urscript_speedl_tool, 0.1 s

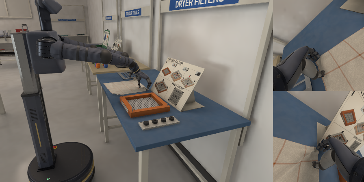R 62 492 1401, 0 100 0, 100 0 0, 50, tips 15 14 125, 21 79 126, 4 79 126, -12 80 122, -27 82 109. L -22 492 1643, -11 99 -4, -94 -11 -33, 51, tips 15 -14 124, 20 -80 125, 4 -79 125, -12 -80 122, -27 -82 109. Base. Camera 1388, 0 36 93, 100 0 0

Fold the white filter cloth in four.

speedl(in_tool([-0.017, -0.076, -0.103, 0.01, -0.01, -0.39]), a=5) # right
rq_move(122) # right
set_thumb([0.000, 0.000, 0.000]) # right
set_index([0.000, 0.000, 0.000]) # right
set_middle([0.000, 0.000, 0.000]) # right
set_ring([0.000, 0.000, 0.000]) # right
set_little([0.000, 0.000, 0.000]) # right
speedl(in_tool([-0.003, 0.084, -0.090, 0.27, -0.06, 0.00]), a=5) # left
rq_move(120) # left
set_thumb([0.000, 0.000, 0.000]) # left
set_index([0.000, 0.000, 0.000]) # left
set_middle([0.000, 0.000, 0.000]) # left
set_ring([0.000, 0.000, 0.000]) # left
set_little([0.000, 0.000, 0.000]) # left
set_base([0.000, 0.000, 0.00])
